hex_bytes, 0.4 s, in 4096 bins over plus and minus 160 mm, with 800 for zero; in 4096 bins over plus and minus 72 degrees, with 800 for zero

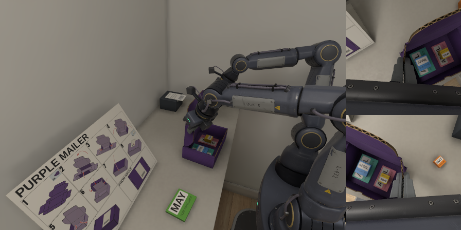R 177 457 801, -46 89 1, -3 -2 100, 2. L 72 456 597, -27 89 38, 83 2 56, 2. Base. Camera 628, 0 54 84, 100 0 0

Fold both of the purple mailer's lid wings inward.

82B73081869E802ADDFEE82F8D981595F7FF527FEE800800800
